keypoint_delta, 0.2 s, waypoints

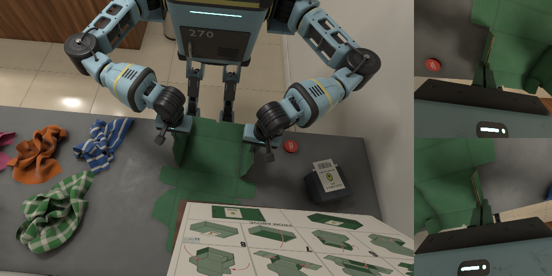R -84 756 378, 2 100 1, -98 2 18, 2. L 183 752 332, -5 100 1, -98 -6 18, 2. Base. Camera 896, 3 90 44, 100 -3 0

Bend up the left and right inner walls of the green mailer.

R441515510535494495545500493 L554516491467493506458498508 B500500500
